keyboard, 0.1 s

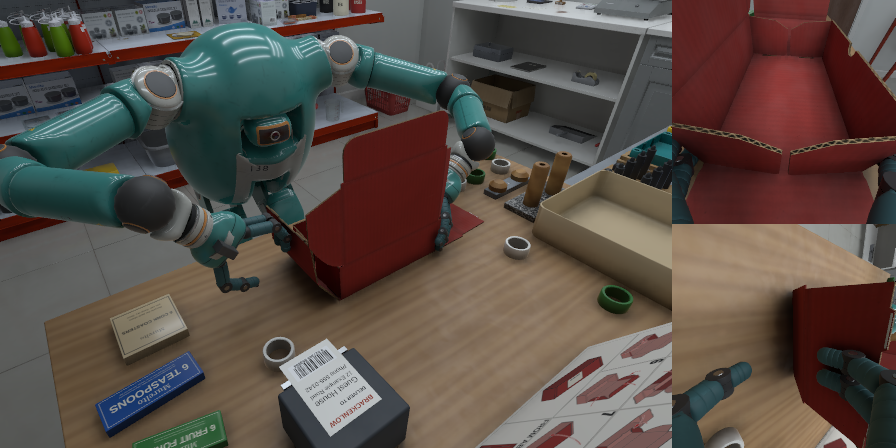R -122 459 539, 54 75 38, 61 -66 45, 62, tips 0 -40 139, 12 39 139, -12 39 139. L 141 512 720, -67 56 -49, -58 0 81, 126, tips 0 88 136, 12 -92 135, -12 -86 139. Base. Camera 1335, -1 58 82, 100 2 0

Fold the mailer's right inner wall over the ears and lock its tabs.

R> d16 r3 w12 i1 l2 x1 L> thumb 0 5 -3 index 0 -1 -1 middle 0 -8 -4
